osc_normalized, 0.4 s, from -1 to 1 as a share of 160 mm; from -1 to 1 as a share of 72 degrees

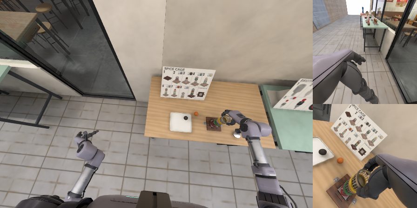R 440 -483 190, -1 1 -100, 96 27 -1, 50, tips 14 14 124, 23 79 125, 5 79 125, -12 41 57, -27 39 52. L 258 476 198, 57 6 -82, 24 -97 10, 96, tips 15 12 123, 26 -105 124, 5 -106 125, -16 -106 122, -40 -102 103. Base. Camera 216 5 963, 36 3 -93, 9 -100 0

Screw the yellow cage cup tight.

[0.000, -0.006, -0.004, -0.003, 0.003, -0.631, 0.27, 0.000, 0.000, 0.000, 0.000, 0.000, 0.000, 0.000, 0.000, 0.000, 0.000, 0.000, 0.000, 0.000, 0.000, 0.000, 0.000, 0.000, 0.000, 0.000, 0.000, 0.000, -1.00, 0.000, 0.000, 0.000, 0.000, 0.000, 0.000, 0.000, 0.000, 0.000, 0.000, 0.000, 0.000, 0.000, 0.000, 0.000, 0.000, 0.000, 0.000]
